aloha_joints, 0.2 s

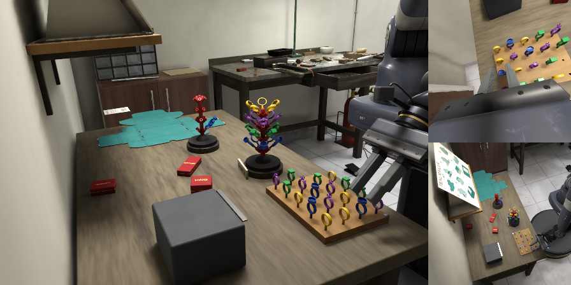R joints -42 48 105 -101 32 -39, 493 239 869, 70 -7 -72, -10 -100 0, 27. Torso joints 521. Base. Camera 918 552 1151, -41 -84 -36, -89 46 -6
[-0.740, 0.839, 1.835, -1.755, 0.555, -0.683, 0.25, 0.521, 0.000, 0.000, 0.000]

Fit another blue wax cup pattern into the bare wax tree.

[-0.739, 0.854, 1.831, -1.774, 0.557, -0.662, 0.25, 0.521, 0.000, 0.000, 0.000]
